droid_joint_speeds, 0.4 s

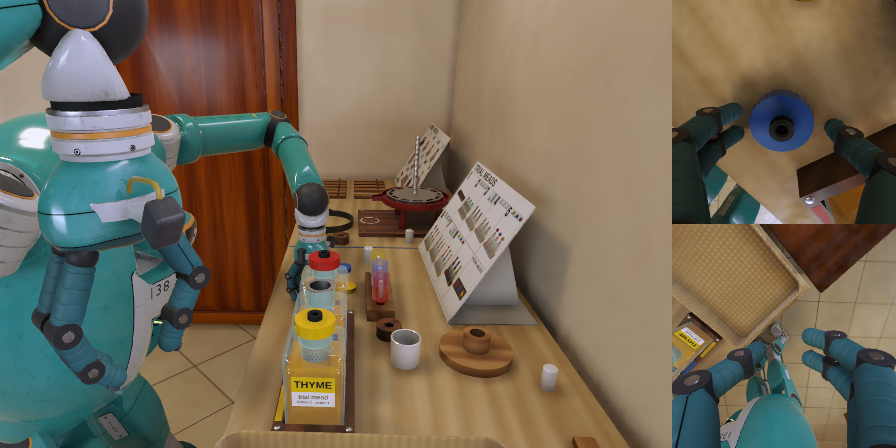R joints 73 121 -38 116 122 -100 155, 303 -430 337, 1 -1 -100, -64 -77 0, 32, tips 0 -25 145, 12 24 146, -12 24 146. L joints 82 71 -86 123 -101 70 36, 377 222 23, 0 -1 -100, 81 -59 0, 74, tips 0 46 145, 12 -45 147, -12 -45 147. Torso joints 461. Base. Camera 461 -728 544, -3 94 -34, 100 3 0

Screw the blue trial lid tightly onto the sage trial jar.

[0.00, 0.00, 0.00, 0.00, 0.00, 0.00, 0.00, 0.75, 0.000, 0.000, 0.000, 0.000, 0.000, 0.000, 0.000, 0.000, 0.000, -0.01, -0.01, 0.00, -0.01, -0.01, -0.01, 0.00, 0.55, 0.000, -0.033, 0.000, 0.000, 0.032, 0.000, 0.000, 0.032, 0.000, 0.000, 0.000, 0.000, 0.000]
